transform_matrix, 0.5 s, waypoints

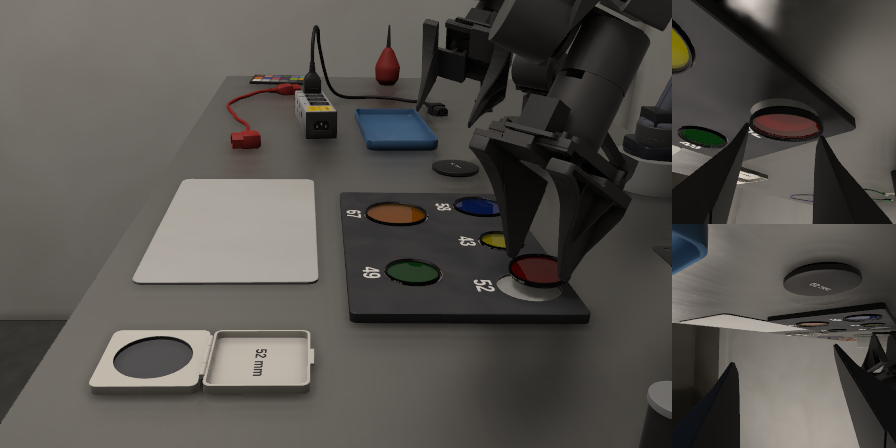R 262 -98 75, 50 70 -51, -86 48 -17, 75. L 248 308 37, 42 29 -86, -56 83 1, 53. Camera 452 859 287, -4 -93 -37, -100 3 2
right matrix: -0.124 -0.860 0.496 0.262 -0.528 0.480 0.701 -0.098 -0.840 -0.175 -0.513 0.075; gripper: 0.075
left matrix: -0.715 -0.557 0.423 0.248 -0.472 0.831 0.295 0.308 -0.516 0.011 -0.857 0.037; gripper: 0.053

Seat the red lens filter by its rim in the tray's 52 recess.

right matrix: -0.123 -0.860 0.495 0.262 -0.528 0.479 0.701 -0.098 -0.840 -0.175 -0.513 0.075
left matrix: -0.723 -0.565 0.398 0.255 -0.479 0.825 0.300 0.312 -0.498 0.026 -0.867 0.029; gripper: 0.051
